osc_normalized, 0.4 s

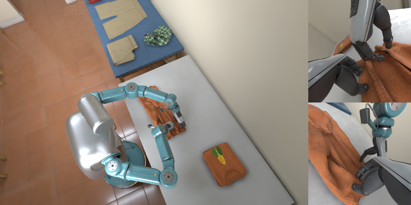R 504 -130 837, -7 -2 -100, 96 27 -7, 23, tips 15 28 124, 21 66 126, 4 66 126. L 604 -114 818, 0 0 -100, -14 99 0, 35, tips 15 -21 124, 22 -72 125, 4 -71 125. Base. Camera 347 -535 2118, 12 46 -88, 87 -47 -12

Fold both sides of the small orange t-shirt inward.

[0.000, 0.000, 0.000, 0.000, 0.000, 0.000, 0.52, 0.000, 0.000, 0.000, 0.000, 0.000, 0.000, 0.000, 0.000, 0.000, 0.000, 0.000, 0.000, 0.000, 0.000, 0.000, 0.58, 0.006, -0.064, -0.005, -0.007, 0.048, -0.008, 0.000, 0.024, -0.007, 0.000, 0.000, 0.000]
